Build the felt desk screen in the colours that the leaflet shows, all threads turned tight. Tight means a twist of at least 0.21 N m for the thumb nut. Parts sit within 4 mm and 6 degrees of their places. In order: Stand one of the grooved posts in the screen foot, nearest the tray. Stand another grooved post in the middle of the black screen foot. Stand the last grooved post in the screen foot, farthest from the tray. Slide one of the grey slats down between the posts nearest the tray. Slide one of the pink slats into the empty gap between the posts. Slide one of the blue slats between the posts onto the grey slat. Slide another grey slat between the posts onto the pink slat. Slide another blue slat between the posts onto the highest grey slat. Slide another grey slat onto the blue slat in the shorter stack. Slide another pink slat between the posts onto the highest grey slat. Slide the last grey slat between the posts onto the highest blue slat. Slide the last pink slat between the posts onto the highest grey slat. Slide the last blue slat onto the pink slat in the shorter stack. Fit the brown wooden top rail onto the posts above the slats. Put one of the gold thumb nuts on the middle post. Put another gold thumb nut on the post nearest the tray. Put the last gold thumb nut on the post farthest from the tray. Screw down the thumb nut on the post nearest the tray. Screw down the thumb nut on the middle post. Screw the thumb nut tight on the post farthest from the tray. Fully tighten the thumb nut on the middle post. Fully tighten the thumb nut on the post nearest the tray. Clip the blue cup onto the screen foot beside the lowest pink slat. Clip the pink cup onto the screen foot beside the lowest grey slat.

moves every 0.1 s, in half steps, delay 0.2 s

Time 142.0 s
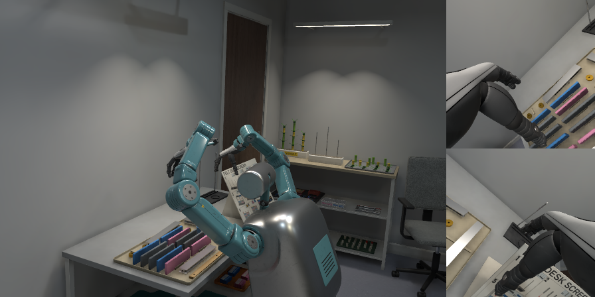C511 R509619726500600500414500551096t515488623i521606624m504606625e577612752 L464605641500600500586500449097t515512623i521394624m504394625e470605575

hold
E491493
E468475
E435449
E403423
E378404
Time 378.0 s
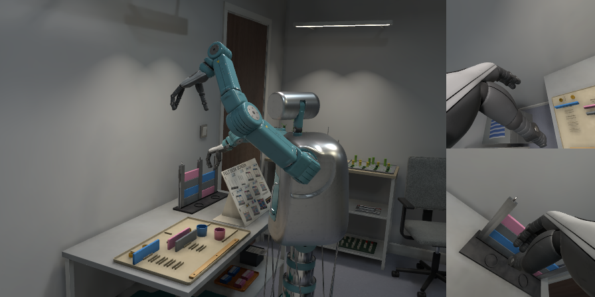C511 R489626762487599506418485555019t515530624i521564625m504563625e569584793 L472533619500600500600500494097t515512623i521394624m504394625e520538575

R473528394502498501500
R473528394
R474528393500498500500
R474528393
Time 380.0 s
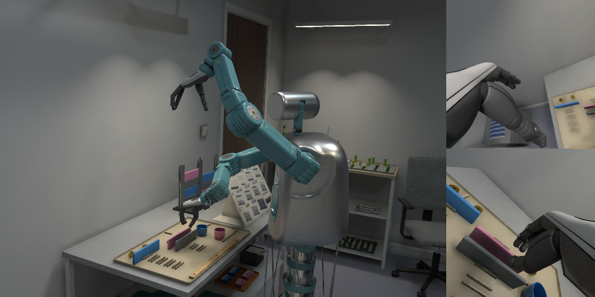C511 R467666658482598510413479545019t515530624i521564625m504563625e514611712 L472533619500600500600500494097t515512623i521394624m504394625e520538575

hold
hold
R500512500e507516500
R499526497e514530497
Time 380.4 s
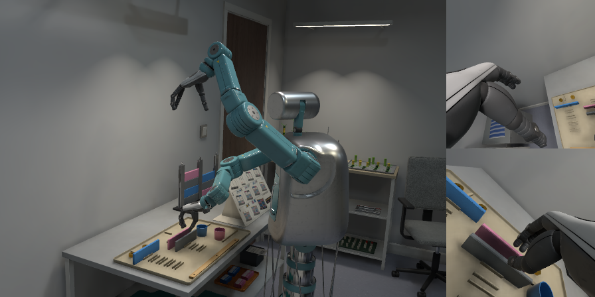C511 R467666658482598509413479545019t515530624i521564625m504563625e515612712 L472533619500600500600500494097t515512623i521394624m504394625e520538575

R499534497e513530494
R499534497e511522493
R500530500499500502500e512518496
R500526500e511518497
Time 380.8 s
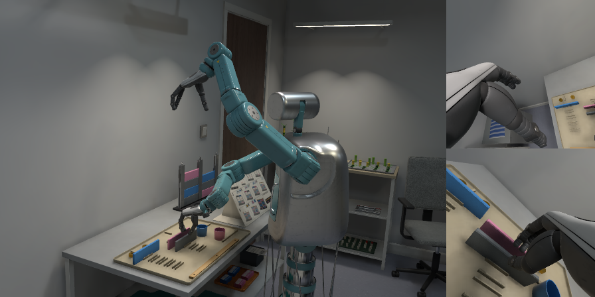C511 R467673657482598510413479545019t515530624i521564625m504563625e517618711 L472533619500600500600500494097t515512623i521394624m504394625e520538575

R500514500e507512500
hold
R500500500
hold
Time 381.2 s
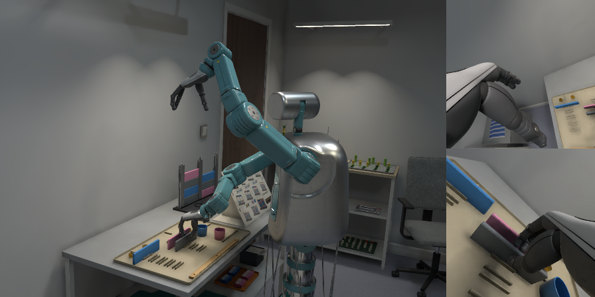C511 R467676657481598509413479545019t515530624i521564625m504563625e519620711 L472533619500600500600500494097t515512623i521394624m504394625e520538575

Rt500505500i500496500m499496500
Rt502514496i501492497m500492496
Rt502515496i501492498
Rt503514495i500492497m501492496
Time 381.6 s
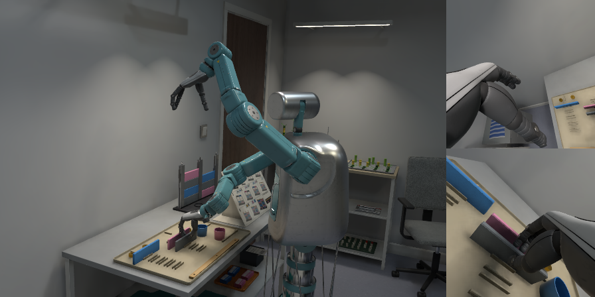C511 R467676657481598509413479545007t516537623i521559624m504559623e519620711 L472533619500600500600500494097t515512623i521394624m504394625e520538575

Rt502515494i499492497m500493496
Rt502515494
hold
hold
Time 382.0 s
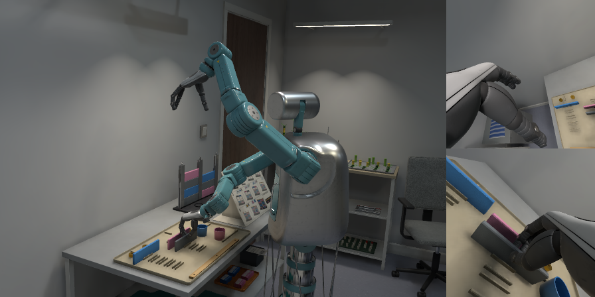C511 R467676657481598509413479545004t516538623i521558624m504558622e519620711 L472533619500600500600500494097t515512623i521394624m504394625e520538575

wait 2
R499486502
R499466502
R497440505
R492422514503500499500
R479414534e476456535
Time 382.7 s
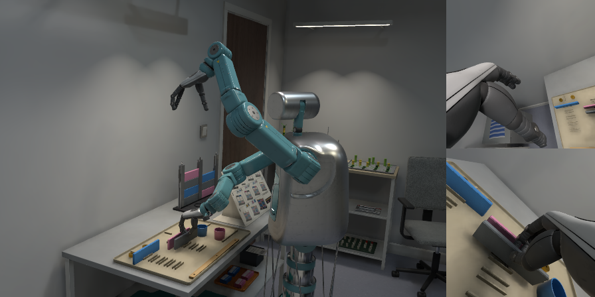C511 R467669658481598509413479545004t517538623i521558624m504557621e517618713 L472533619500600500600500494097t515512623i521394624m504394625e520538575

R468416556504500498500e478450552
R464420570e481452561
R468424576504498498500
R478430582504498498500
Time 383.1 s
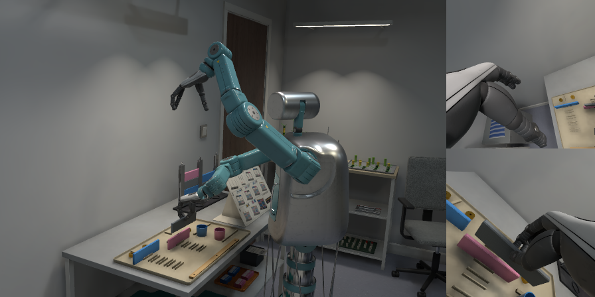C511 R461651668482598511413479544004t517538623i521558624m504557621e513608722 L472533619500600500600500494097t515512623i521394624m504394625e520538575

R487438590502500497500
R502450597e514470588
R513456602503500499500e523472593
R521462604503500499500e532478594
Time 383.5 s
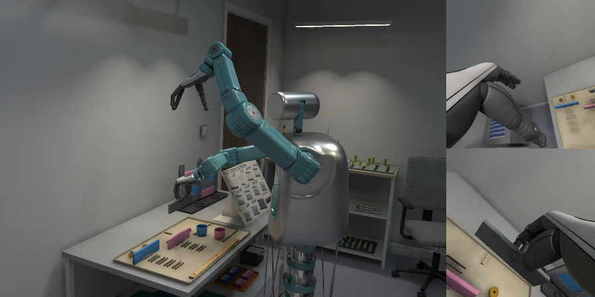C511 R458638688483598512412480543004t517538623i521558624m504557621e514601740 L472533619500600500600500494097t515512623i521394624m504394625e520538575

R523466605e541480593
R523466605501500498500e548478590
R525466604e556478588
R525466604e560478579
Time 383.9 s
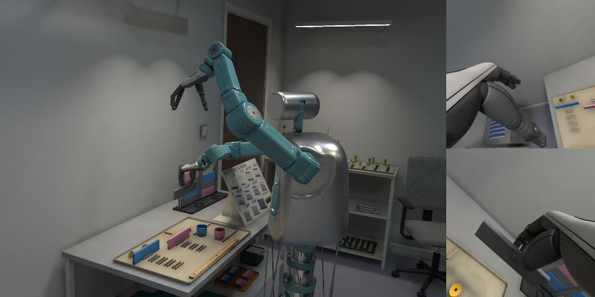C511 R462631707483598513412479543004t517538623i521558624m504557621e522596760 L472533619500600500600500494097t515512623i521394624m504394625e520538575

R523466605e568476577
R523466605501500498500e572474570
R524466603e576474563
R524466603503500499500
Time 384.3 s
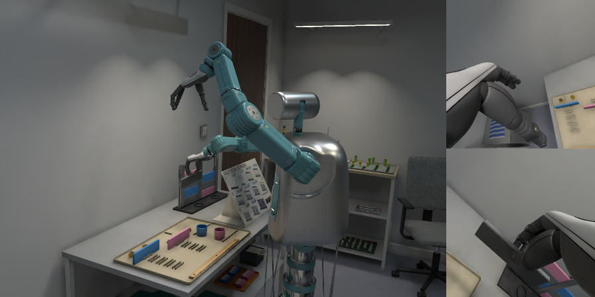C511 R467624730484598514412479542004t517538623i521558624m504557621e537591777 L472533619500600500600500494097t515512623i521394624m504394625e520538575

R523466605
R524466606501500498500
R525466604
R524464603
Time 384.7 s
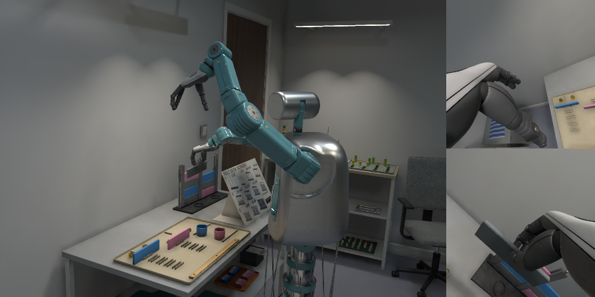C511 R473617752484598515412479542004t517538623i521558624m504557621e555587788 L472533619500600500600500494097t515512623i521394624m504394625e520538575

R523466605503500499500
R521468607
R521472607
R519476608
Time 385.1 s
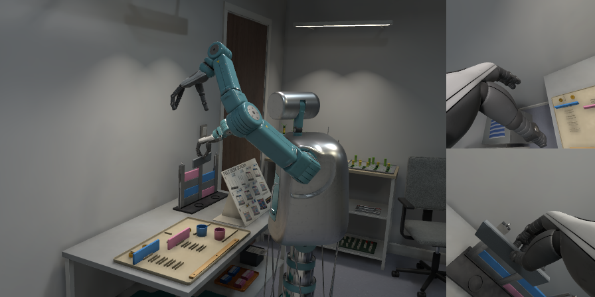C511 R478609775485598516411480542004t517538623i521558624m504557621e571583793 L472533619500600500600500494097t515512623i521394624m504394625e520538575

R515482610
R514488612503500499500
R511494612
R508500613503500499500
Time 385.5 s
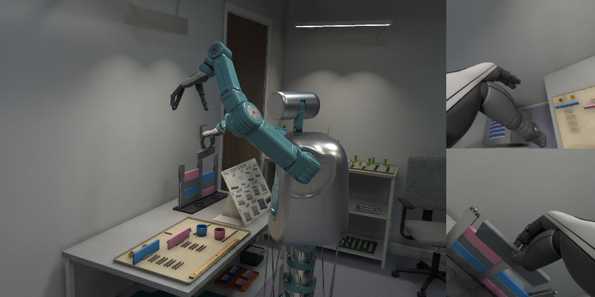C511 R481605798485598516411480542004t517538623i521558624m504557621e581581794 L472533619500600500600500494097t515512623i521394624m504394625e520538575

R505504611
R502506600503500499500
R500508584
R496514556
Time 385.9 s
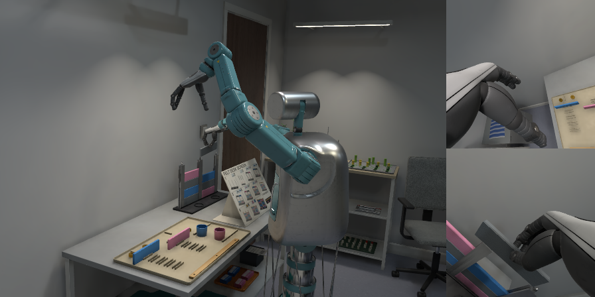C511 R483605822486598517411480541004t517538623i521558624m504557621e581581794 L472533619500600500600500494097t515512623i521394624m504394625e520538575

R491520530
R494516510
hold
R500500500
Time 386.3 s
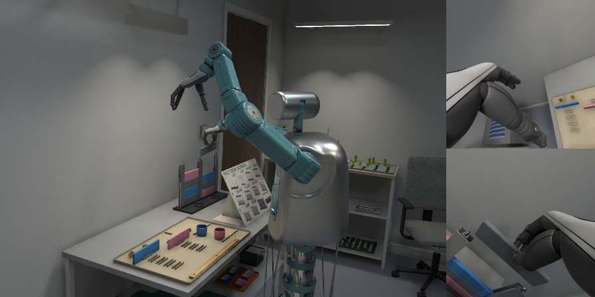C511 R482608832486598517411480541004t517538623i521558624m504557621e578582794 L472533619500600500600500494097t515512623i521394624m504394625e520538575

hold
hold
R500502500498500499500
R500506500495498497500
R499510502490496494500
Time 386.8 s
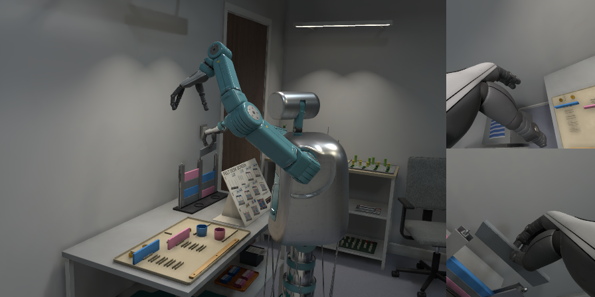C511 R482608832487598517411480541004t517538623i521558624m504557621e578582794 L472533619500600500600500494097t515512623i521394624m504394625e520538575

R498514503488496493500
R500516504490496494500
R501518503493498496500
R502520501
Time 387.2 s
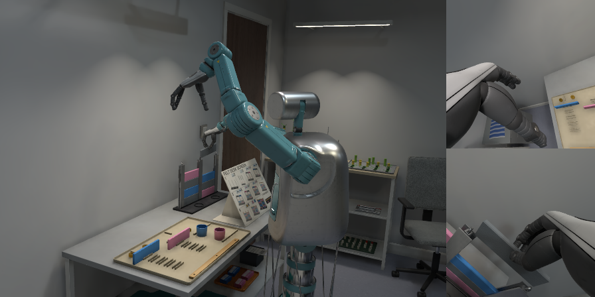C511 R482611833491599510409487540004t517538623i521558624m504557621e574583793 L472533619500600500600500494097t515512623i521394624m504394625e520538575

R500522500498500499500
R499516497
R496508495
R498504496499500502500
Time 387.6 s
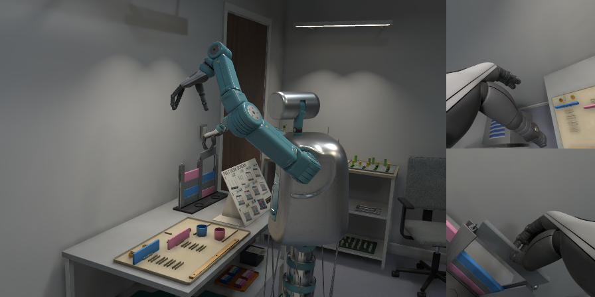C511 R482615833492599508409489540004t517538623i521558624m504557621e574583793 L472533619500600500600500494097t515512623i521394624m504394625e520538575

R499504497496500502500
R503506502493500503500
R502508504492500505500
R501510505492500505500
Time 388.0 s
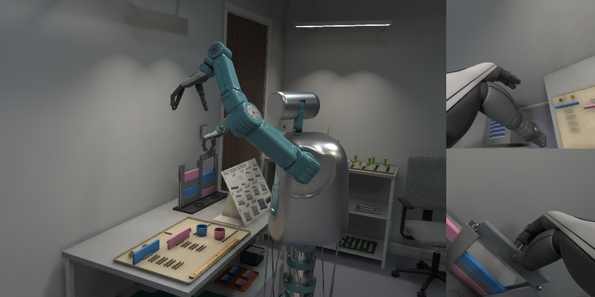C511 R482616832490599505409489540004t517538623i521558624m504556621e575583793 L472533619500600500600500494097t515512623i521394624m504394625e520538575

R502510504492500505500
R502514504
R502518504496500502500
R501514503
